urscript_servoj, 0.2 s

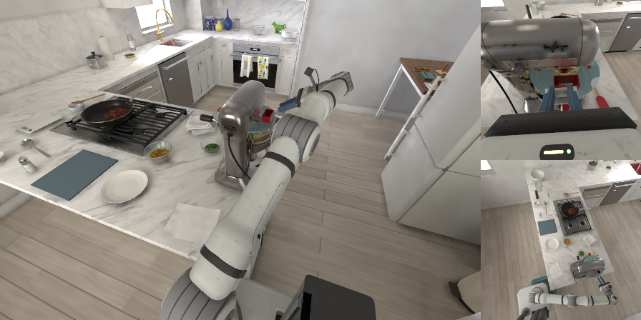R joints 105 58 37 56 99 75, 53 -711 328, 84 -3 -54, 0 -100 5, 23. Torso joints 608. Base. Head -70 42. Camera -48 71 731, 25 -70 -67, -94 -34 0
servoj([1.8394, 1.0125, 0.6427, 0.9721, 1.7236, 1.3137])
rq_move(202)
set_torso([0.608])
set_base([0.000, 0.000, 0.0000])
set_head([-1.2232, 0.7343])

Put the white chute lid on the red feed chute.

servoj([1.8381, 1.0165, 0.6355, 0.9753, 1.7237, 1.3151])
rq_move(254)
set_base([0.000, 0.000, -0.0001])
set_head([-1.2205, 0.7339])
